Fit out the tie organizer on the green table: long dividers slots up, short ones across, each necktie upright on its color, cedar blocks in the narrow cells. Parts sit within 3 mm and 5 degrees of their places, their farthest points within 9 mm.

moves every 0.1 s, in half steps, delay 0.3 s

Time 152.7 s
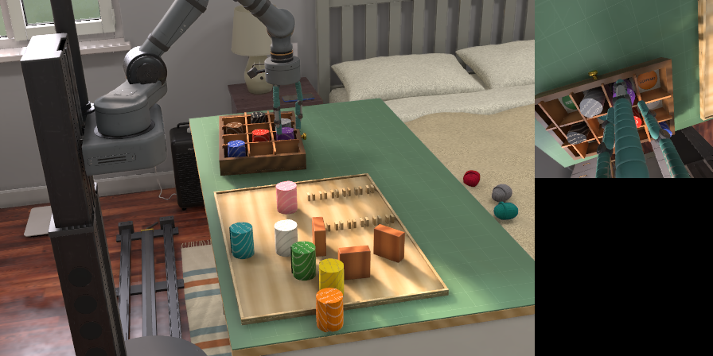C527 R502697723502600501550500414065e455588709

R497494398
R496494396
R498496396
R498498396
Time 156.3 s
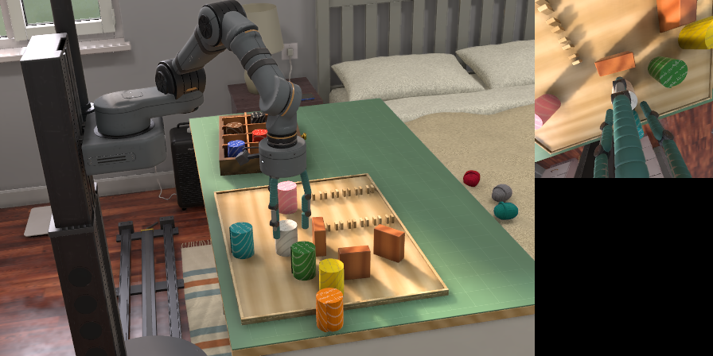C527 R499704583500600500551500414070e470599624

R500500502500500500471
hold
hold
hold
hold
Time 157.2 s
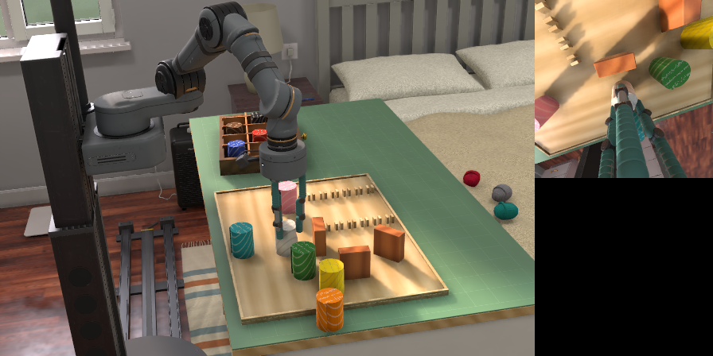C527 R499704583500600500551500414041e470599624

R500474500
R499448506
R496434528
R493432555
R491440580
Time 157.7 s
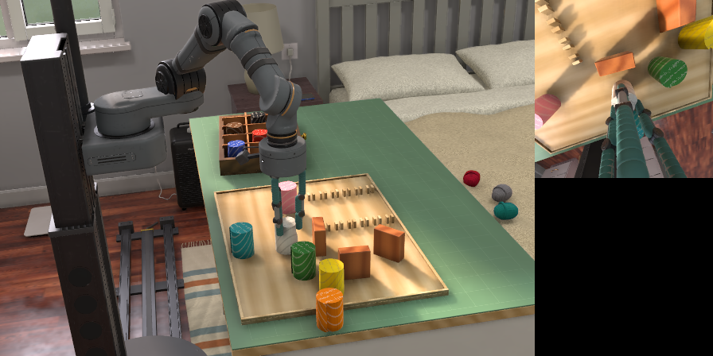C527 R499699583500600500551499414041e468596626

R488454595
R487466603
R488474605
R486480607
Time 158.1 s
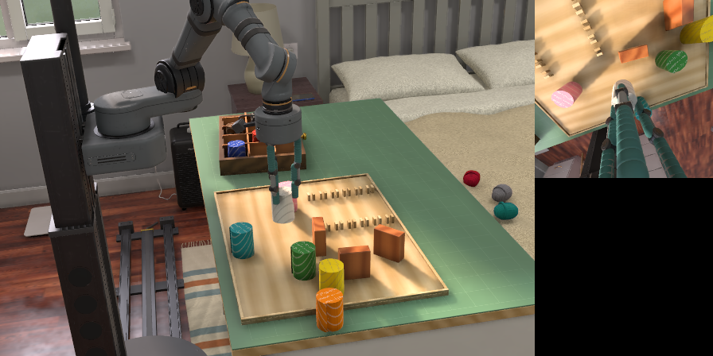C527 R497686599501600499551499414041e463585641

R487484609502500502500
R487486609
R486488607
R486490607
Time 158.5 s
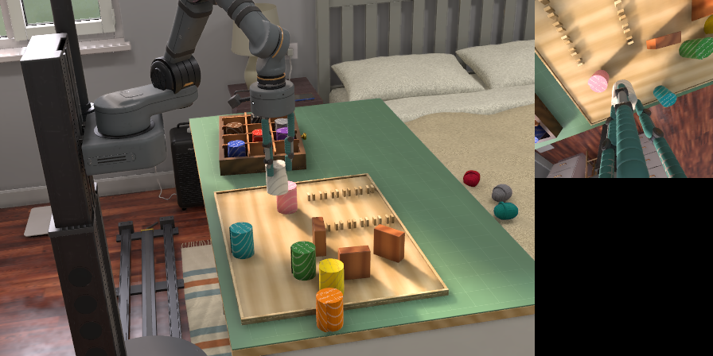C527 R494681622501600499551499414041e455579659

R487492609
R487494609
R486496607
R486498607
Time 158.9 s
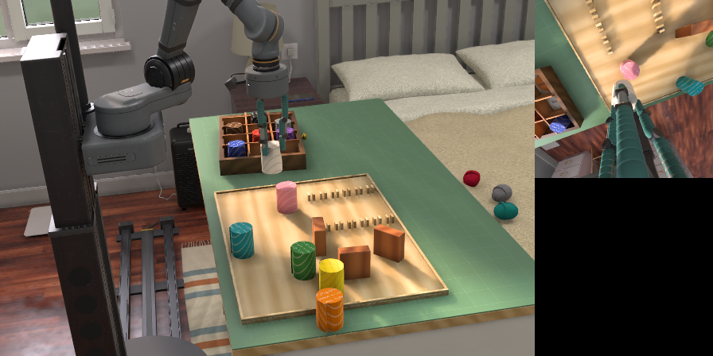C527 R491679646501600500550499414041e447575674

R486500607
R486502607
R486506607502500500500e473504545
R488508605e479508543
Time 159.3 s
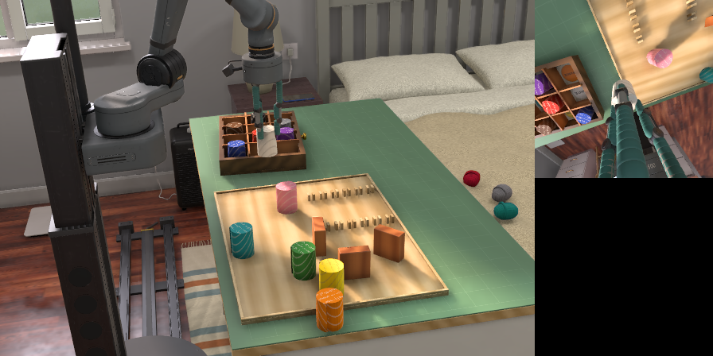C527 R489678670501600500550499414041e440573685

R487510601
R490514588
R492518569
R495522542
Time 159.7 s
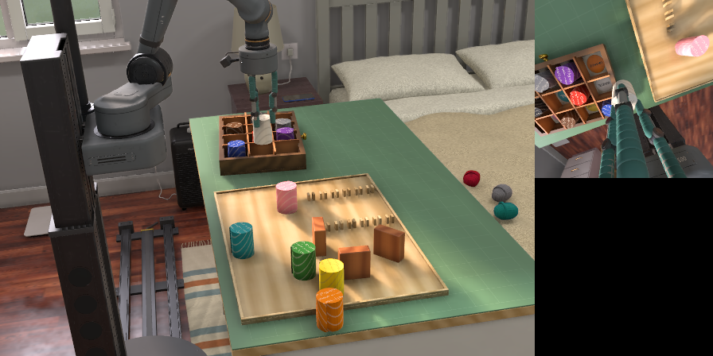C527 R486680694501600500550500414041e435575695

R496522521
R499514506
hold
hold
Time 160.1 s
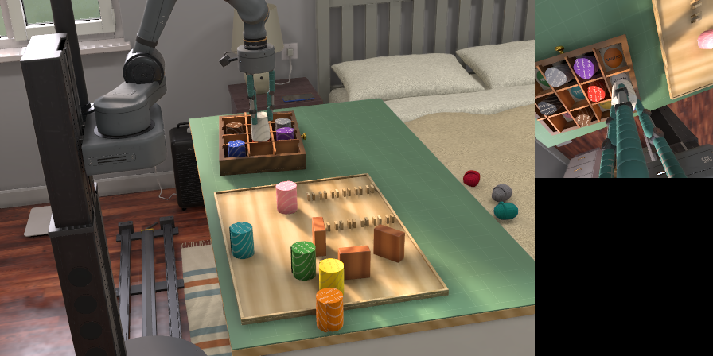C527 R484685705501600500550500414041e436576699

R500500500
hold
R500500500
hold
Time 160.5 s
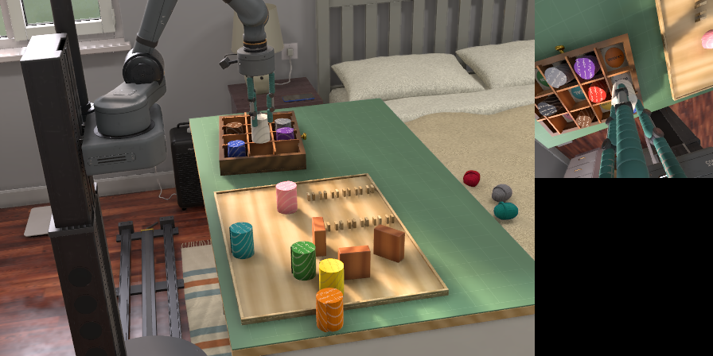C527 R485685705501600501550500414041e436576699

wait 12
R502520500
R502542500
R502554500
R500556500
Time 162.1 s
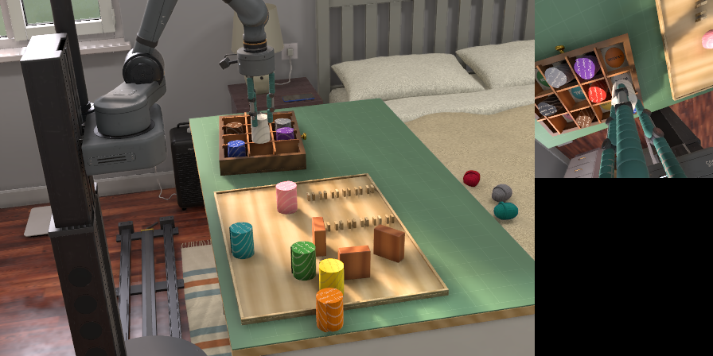C527 R485687705501600501550500414041e437577699

R498552500
R500542500
R500530500
R500520500500500500519
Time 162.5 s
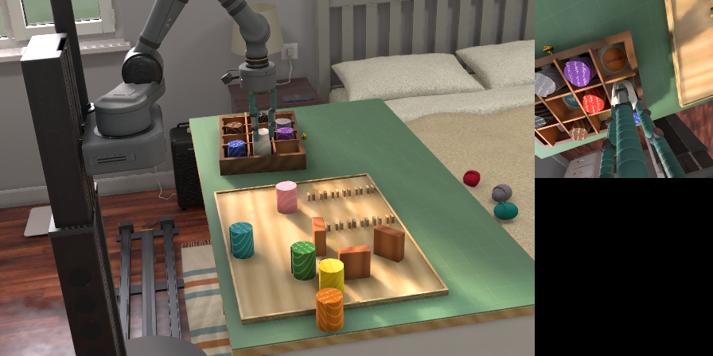C527 R485699705501600501550500414041e445581700

hold
R500502500
hold
hold
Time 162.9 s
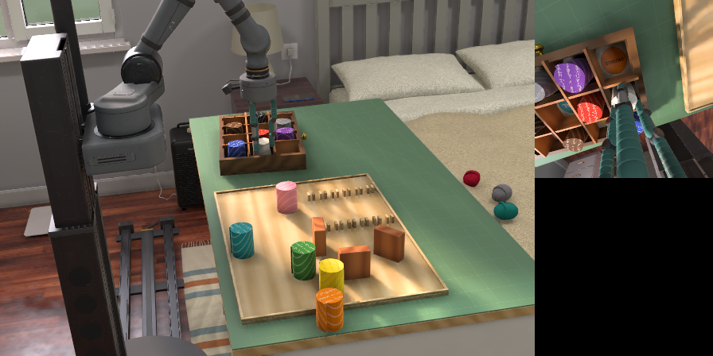C527 R485704705501600501550500414047e448583701

hold
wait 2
R500476500
R501454496500500500510
R506454478500504500500
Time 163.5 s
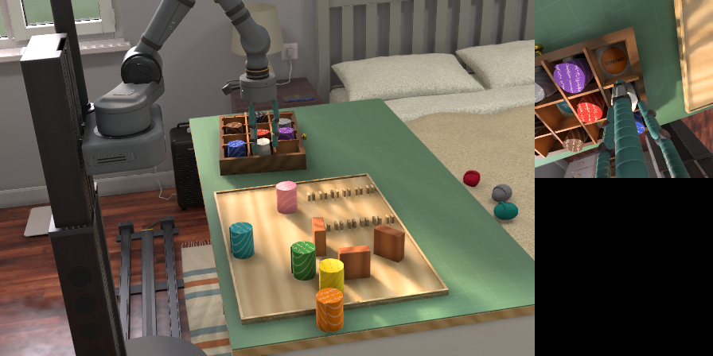C527 R485704705501600501550500414060e448583701

R510466459500508500500
R516478431500512500500
R519488408500516502500
R522494395500518502500
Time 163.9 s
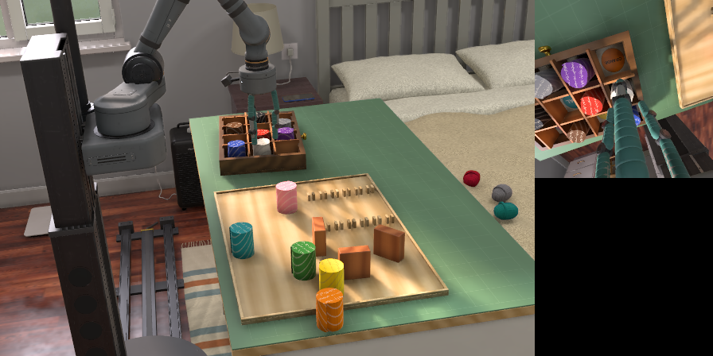C527 R485696702501600501549500413067e443579698

R524496393498518500500
R524498395498518500500
R523498397498518500500e528512449
R522500395498518500500e529514447
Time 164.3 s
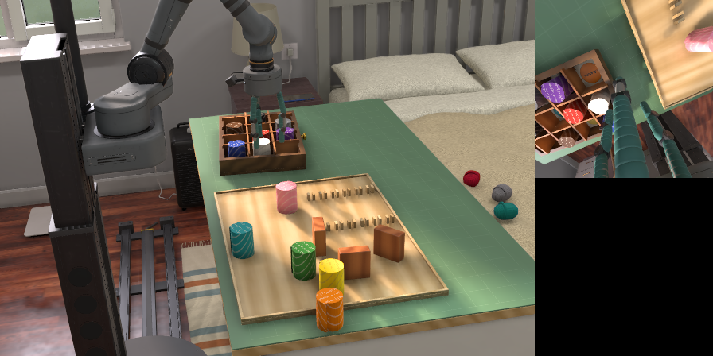C527 R490693681501600501538501407070e448578687

R522502395498518500500e531514444
R523506397498518500500
R522508401500518500500
R520508414500516498500
